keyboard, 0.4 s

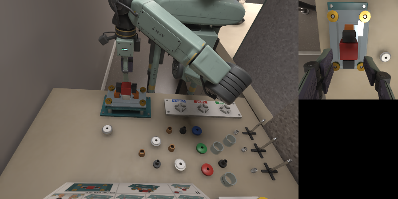R -55 363 474, 0 100 0, 2 0 -100, 50. Base. Camera 571, 7 73 68, 100 -9 0

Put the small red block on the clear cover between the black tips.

> d19 r20 w11 z20
